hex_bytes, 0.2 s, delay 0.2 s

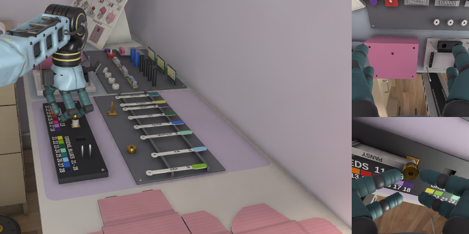R -214 403 797, -2 100 -1, 66 1 -75, 20, tips 19 -18 109, 19 19 109, -19 18 109, -19 -18 109. L -259 192 1292, 0 100 0, 38 0 -92, 112, tips 19 66 131, 19 -66 131, -19 -66 131, -19 66 131. Base. Camera 1216, 3 43 90, 100 -8 0

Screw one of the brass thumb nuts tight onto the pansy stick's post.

80F8618037FA8052C2D0F8008008008008008008008008008008008007FF8047FE800800800000800800800800800800800800800800800800800800800
